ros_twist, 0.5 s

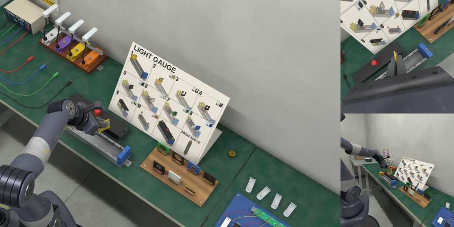R 390 179 134, 64 0 -77, 0 -100 1, 5. Base. Camera -32 -671 1536, 38 45 -81, 84 -54 9

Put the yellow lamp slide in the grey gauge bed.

twist: {linear: {x: -0.097, y: 0.184, z: -0.033}, angular: {x: 0.00, y: 0.00, z: 0.62}}
gripper: {position: 0.001}
cmd_vel: {linear: {x: 0.000, y: 0.000}, angular: {z: 0.000}}
